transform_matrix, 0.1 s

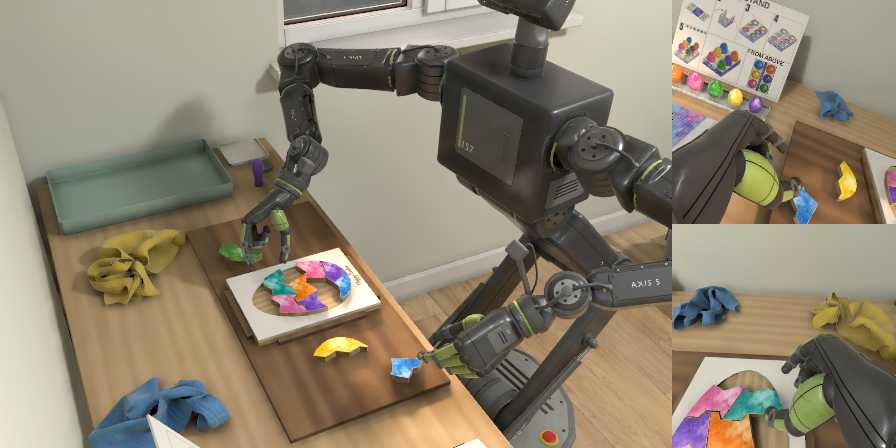R 514 -139 77, 22 53 -82, 93 -38 0, 30, tips 15 16 124, 15 78 125, 7 43 74, -10 40 66, -22 39 60. L 431 263 132, 32 -72 -61, -91 -41 1, 20, tips 15 -22 124, 15 -72 125, 6 -43 74, -10 -40 66, -22 -39 59. Base. Camera 1010 867 953, -45 -68 -58, -84 55 0
right matrix: 0.312 0.925 0.216 0.514 0.759 -0.379 0.530 -0.139 0.572 -0.001 -0.820 0.077; gripper: 0.030; thumb: 0.015 0.016 0.124; index: 0.015 0.078 0.125; middle: 0.007 0.043 0.074; ring: -0.010 0.040 0.066; little: -0.022 0.039 0.060
left matrix: 0.252 -0.913 0.320 0.431 -0.556 -0.407 -0.725 0.263 0.792 0.005 -0.611 0.132; gripper: 0.020; thumb: 0.015 -0.022 0.124; index: 0.015 -0.072 0.125; middle: 0.006 -0.043 0.074; ring: -0.010 -0.040 0.066; little: -0.022 -0.039 0.059
base: 0.000 0.000 0.000

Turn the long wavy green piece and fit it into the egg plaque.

right matrix: 0.168 0.978 0.122 0.518 0.784 -0.207 0.586 -0.166 0.598 -0.003 -0.801 0.078; thumb: 0.015 0.015 0.124; ring: -0.010 0.039 0.065; little: -0.021 0.039 0.059
left matrix: 0.253 -0.913 0.319 0.430 -0.557 -0.407 -0.724 0.262 0.791 0.005 -0.612 0.132; index: 0.015 -0.071 0.125; little: -0.021 -0.039 0.059
